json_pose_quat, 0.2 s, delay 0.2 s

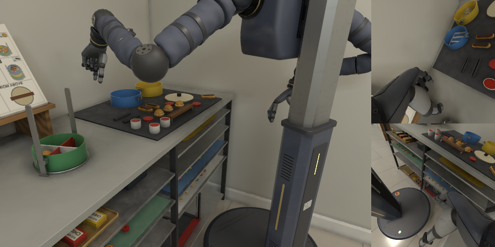R 119 -201 810, -38 7 -92, 63 74 -21, 96, tips 15 -12 123, 21 106 124, 4 106 125, -13 107 122, -28 104 102. L 418 540 1027, -5 18 -98, -100 2 6, 37, tips 15 -11 124, 15 -83 126, 6 -43 74, -10 -40 66, -21 -39 59. Base. Camera -576 800 1253, 77 -51 -39, -55 -84 0
{"right": {"position": [0.119, -0.201, 0.810], "rotation": [0.194, -0.356, -0.913, 0.039], "gripper": 0.096, "thumb": [0.015, -0.012, 0.123], "index": [0.021, 0.106, 0.124], "middle": [0.004, 0.106, 0.125], "ring": [-0.013, 0.107, 0.122], "little": [-0.028, 0.104, 0.102]}, "left": {"position": [0.418, 0.540, 1.027], "rotation": [0.043, -0.694, 0.714, 0.083], "gripper": 0.037, "thumb": [0.015, -0.011, 0.124], "index": [0.015, -0.083, 0.126], "middle": [0.006, -0.043, 0.074], "ring": [-0.010, -0.040, 0.066], "little": [-0.021, -0.039, 0.059]}, "base": [0.000, 0.000, 0.000]}

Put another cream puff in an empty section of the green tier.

{"right": {"position": [0.118, -0.201, 0.810]}, "left": {"position": [0.450, 0.442, 1.010], "rotation": [0.056, -0.657, 0.749, 0.070]}}
